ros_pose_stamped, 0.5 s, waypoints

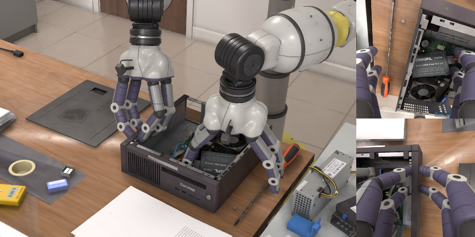R 998 122 81, 30 22 -93, 10 -98 -19, 10, tips 29 -18 233, 29 18 233, -29 20 233, -29 -7 233. L 942 377 45, -7 -1 -100, 31 -95 -2, 202, tips 29 116 235, 29 -115 234, -29 -116 235, -29 116 234. Camera 1924 924 930, -67 -50 -55, -61 79 2
right_pose: {position: {x: 0.9983, y: 0.1220, z: 0.0813}, orientation: {x: -0.982, y: -0.037, z: -0.156, w: 0.104}}
right_gripper: {position: 0.0104}
right_thumb: {thumb_x: 0.0292, thumb_y: -0.0176, thumb_z: 0.2332}
right_index: {index_x: 0.0295, index_y: 0.0184, index_z: 0.2326}
right_middle: {middle_x: -0.0295, middle_y: 0.0205, middle_z: 0.2328}
right_ring: {ring_x: -0.0295, ring_y: -0.0068, ring_z: 0.2327}
left_pose: {position: {x: 0.9423, y: 0.3765, z: 0.0454}, orientation: {x: -0.987, y: -0.158, z: 0.036, w: 0.002}}
left_gripper: {position: 0.2017}
left_thumb: {thumb_x: 0.0294, thumb_y: 0.1155, thumb_z: 0.2347}
left_index: {index_x: 0.0295, index_y: -0.1152, index_z: 0.2345}
left_middle: {middle_x: -0.0295, middle_y: -0.1156, middle_z: 0.2349}
left_ring: {ring_x: -0.0295, ring_y: 0.1159, ring_z: 0.2344}

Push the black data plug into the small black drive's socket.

right_pose: {position: {x: 0.9988, y: 0.1229, z: 0.0838}, orientation: {x: -0.980, y: -0.034, z: -0.158, w: 0.113}}
right_gripper: {position: 0.0000}
right_thumb: {thumb_x: 0.0293, thumb_y: 0.0172, thumb_z: 0.2135}
right_index: {index_x: 0.0305, index_y: -0.0197, index_z: 0.2136}
right_middle: {middle_x: -0.0285, middle_y: -0.0154, middle_z: 0.2157}
right_ring: {ring_x: -0.0285, ring_y: 0.0173, ring_z: 0.2216}
left_pose: {position: {x: 0.9397, y: 0.3759, z: 0.0448}, orientation: {x: -0.987, y: -0.157, z: 0.037, w: 0.002}}
left_gripper: {position: 0.2016}
left_thumb: {thumb_x: 0.0294, thumb_y: 0.1154, thumb_z: 0.2340}
left_index: {index_x: 0.0295, index_y: -0.1151, index_z: 0.2345}
left_middle: {middle_x: -0.0295, middle_y: -0.1157, middle_z: 0.2352}
left_ring: {ring_x: -0.0295, ring_y: 0.1151, ring_z: 0.2346}
